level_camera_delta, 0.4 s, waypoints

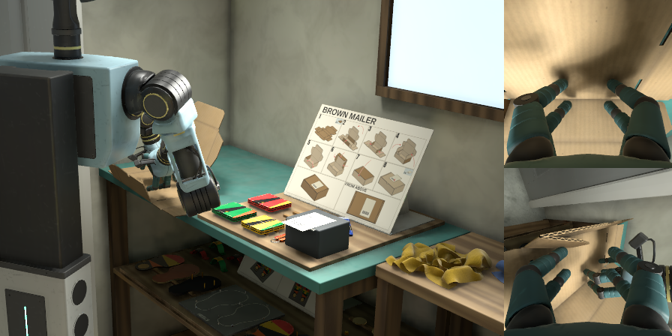R -294 646 2082, -40 64 65, -34 -77 55, 55, tips 19 -36 131, 19 36 131, -19 36 131, -19 -35 131. L -268 687 2206, 27 95 17, -52 0 85, 53, tips 18 34 131, 19 -36 131, -19 -33 131, -19 33 131. Base. Camera 1561, 0 28 96, 100 -2 0

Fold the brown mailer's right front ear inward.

R500502502500500500498t500501500i500500500m500500500r500500500 L499514501500499499501t501501501i500501501m500500500r500500500 B500500499
